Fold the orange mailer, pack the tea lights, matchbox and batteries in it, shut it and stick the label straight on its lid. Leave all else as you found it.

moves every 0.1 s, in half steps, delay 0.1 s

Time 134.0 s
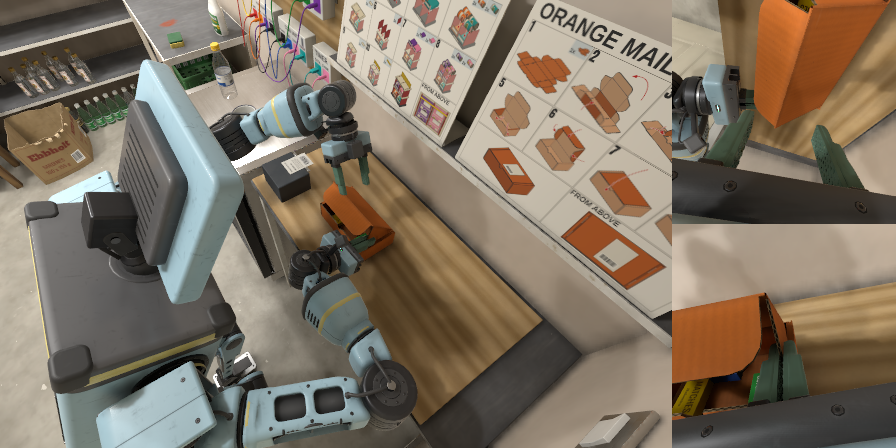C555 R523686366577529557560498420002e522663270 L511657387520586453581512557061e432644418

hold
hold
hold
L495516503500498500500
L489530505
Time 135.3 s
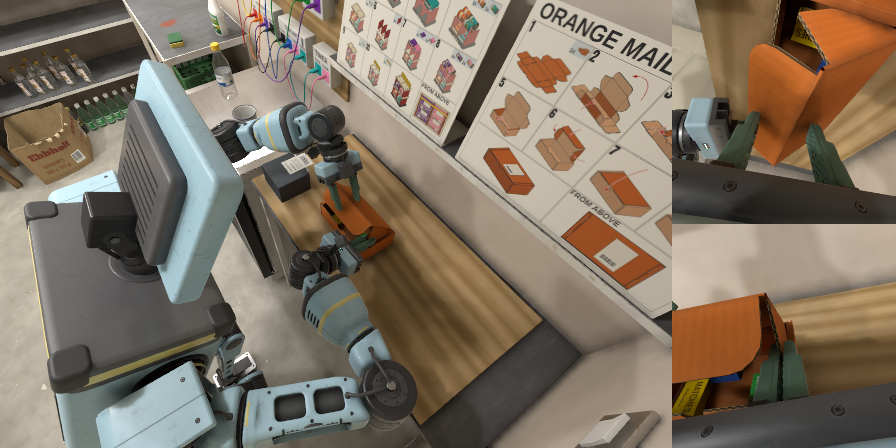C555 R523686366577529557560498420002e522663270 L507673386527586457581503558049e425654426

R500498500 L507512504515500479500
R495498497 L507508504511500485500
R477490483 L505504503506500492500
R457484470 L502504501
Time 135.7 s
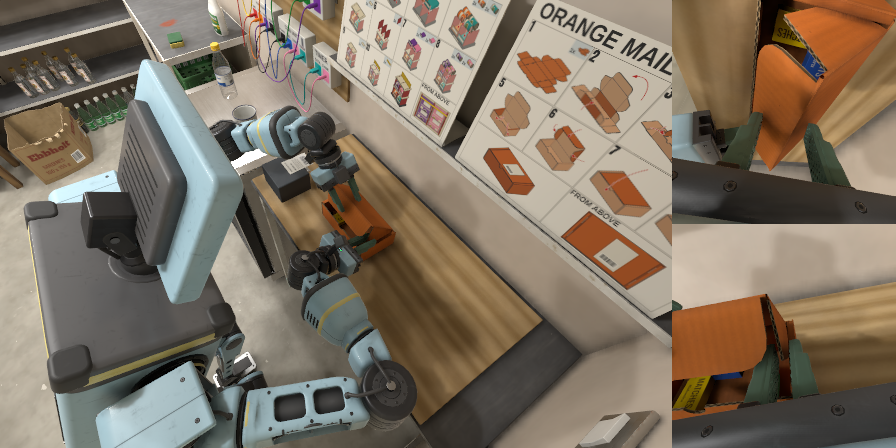C555 R522685365577529556560498420013e522663270 L509674387539586466581486557044e421657429

R446478460
R449478455500500500503e500492500 L500504500501500498497
R491476451e505482464 L495510497509500487496
R540472446500502500503e507480422 L492518494517500477500
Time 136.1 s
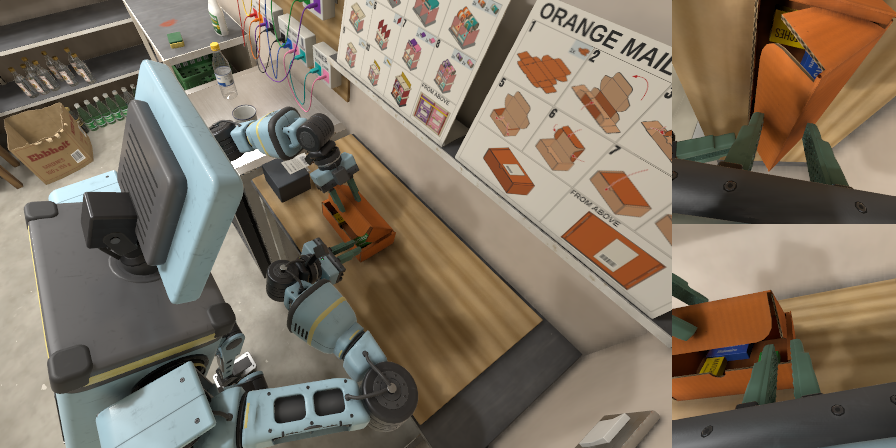C555 R512681356577529557560498420016e522662270 L509675387541585468580483557040e421657430

R559472456e503476417 L492522494520500472500
R555478471 L492524494521500470500
R534486487 L493524496520500472500
L493522498518500475500
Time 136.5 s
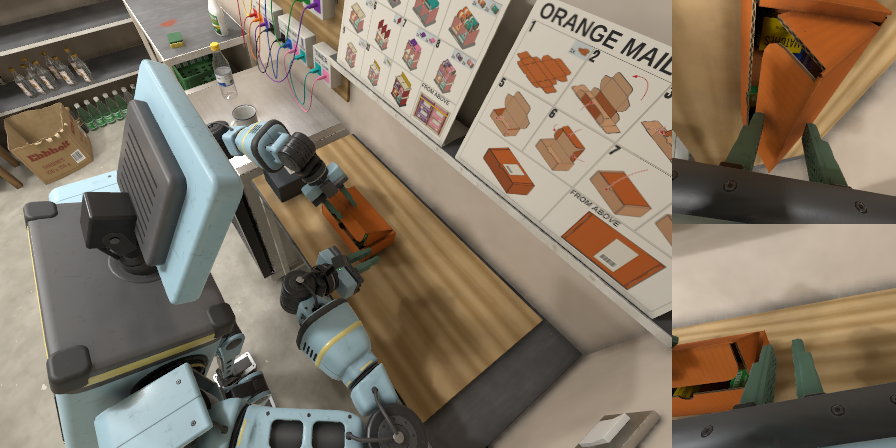C555 R523675348577529556559498419018e523658254 L507680385559578481574457553040e414661434

L495520497514500482500
L495516497509500487500
L497514497504502493500
L495512497499502502516
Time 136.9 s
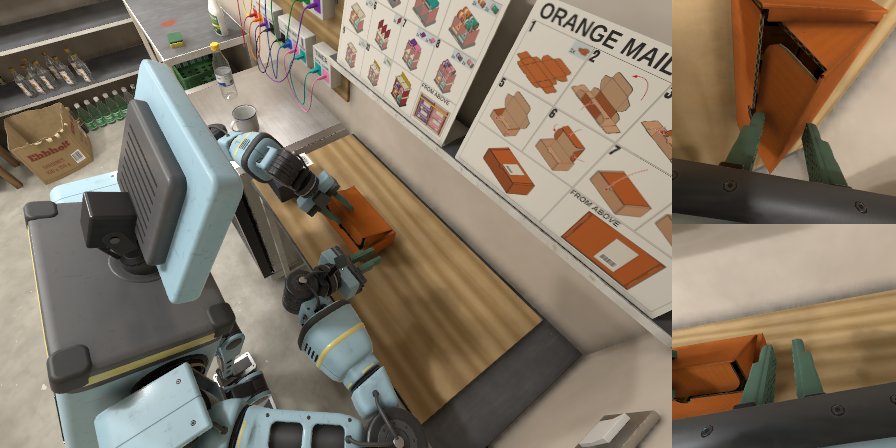C555 R523675348577529556559498420018e523657252 L505683385569571488567443548040e410665436

L490508492485500522500e508486498
L485506489474500536514
L487508489482500525500
L490518492
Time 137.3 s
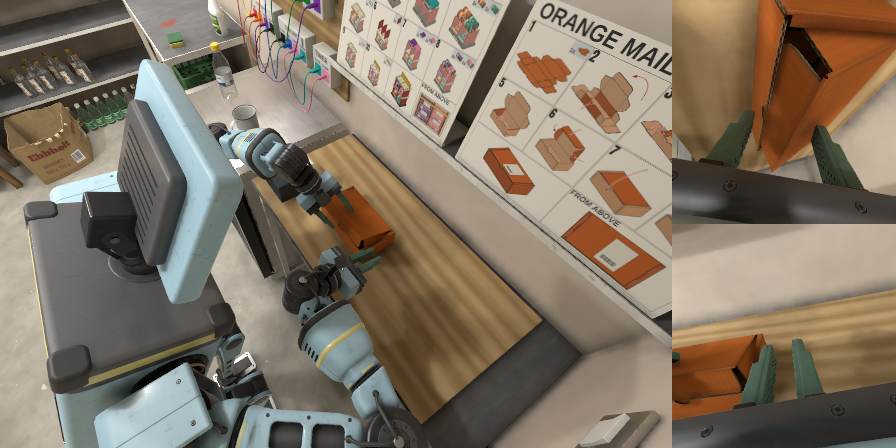C555 R523675348577529556559498420018e523657252 L503685383557579479575460553060e411664436

L492522494499500502500
L495524495499500502504
L495524497
L498524499
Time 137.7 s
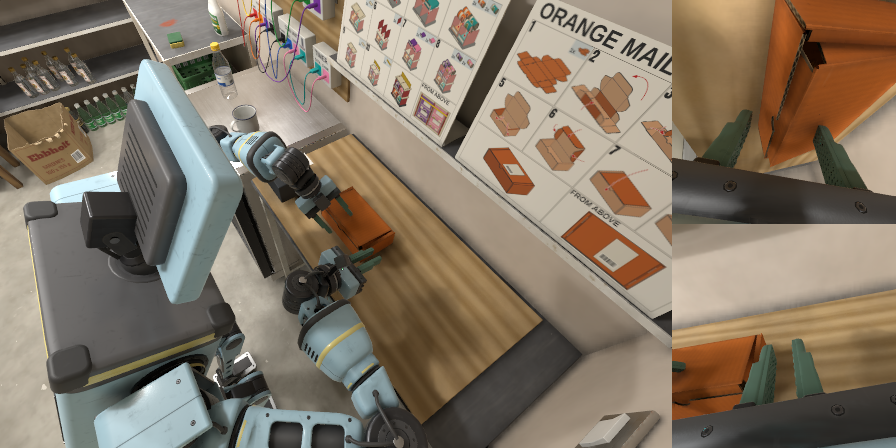C555 R523675348577529556559498420018e523657252 L502689382556580478576462554064e411666435

L498522499
L500518500
L500514500501500502500
hold
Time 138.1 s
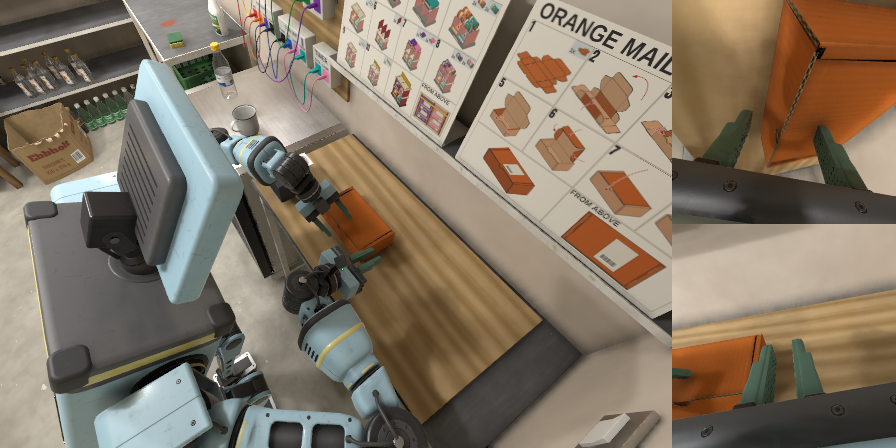C555 R523675348577529556559498420018e523657252 L501692382556580478576462554064e410668435

hold
L500504500
L500498500
L500492500
L500486500
